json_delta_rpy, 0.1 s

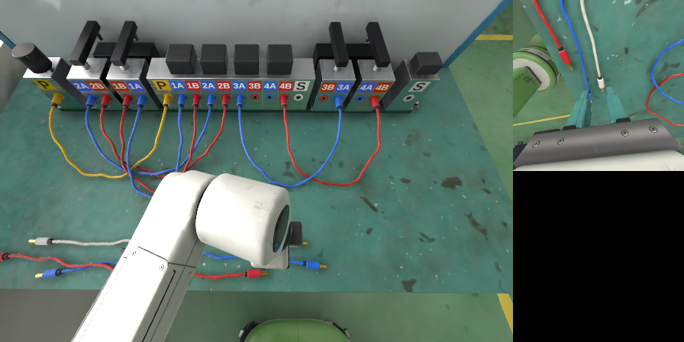R 538 148 110, -1 -24 -97, 100 -4 0, 30. Base. Head 0 67. Camera 501 194 542, 39 0 -92, 0 -100 0

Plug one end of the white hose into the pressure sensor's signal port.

{"base": {"forward": -0.9, "left": -9.4, "turn_left": 0.0}}
